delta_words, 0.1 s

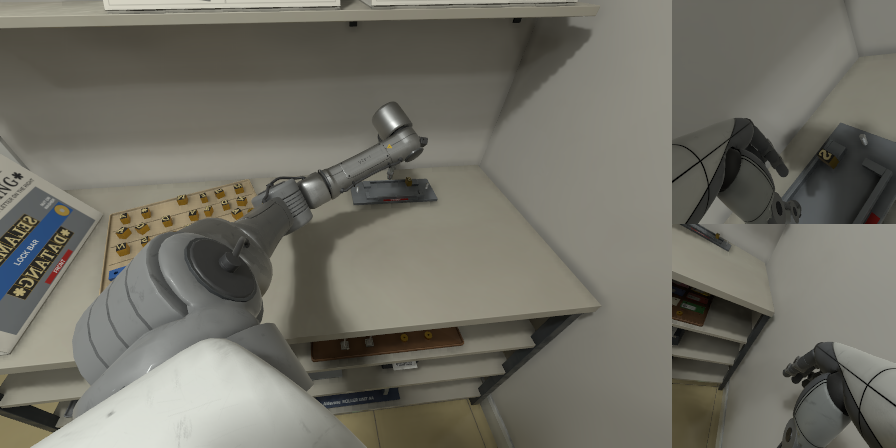R 530 462 -72, 0 100 0, 42 0 91, 104, tips 9 -10 133, 25 112 135, 6 113 135, -11 113 131. L 176 500 779, 0 100 1, -25 1 -97, 18, tips 15 -26 134, 17 -74 135, 7 -47 80, -11 -43 71. Base. Head 50 43. Camera 1373, 0 68 73, 100 0 0

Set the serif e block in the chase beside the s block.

R right 0 tipaway 0t500500500i500500500m500500500r500500500 L left 66 near 15 tipnear 1 cw 19t500500500i500501500m500500500r500500500 B500500500
